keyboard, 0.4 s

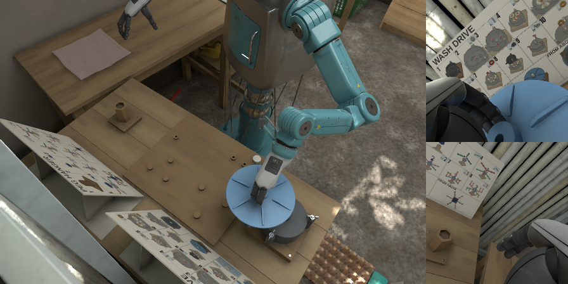R -260 662 973, 0 100 0, -88 0 -48, 96, tips 15 -12 123, 21 106 124, 4 106 125. L 142 770 389, -2 100 -1, 48 2 88, 34, tips 14 -21 124, 21 -70 125, 3 -71 125. Camera 973, 1 81 58, 100 -1 0

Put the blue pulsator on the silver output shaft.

L> d67 f2 s22 e8 x15
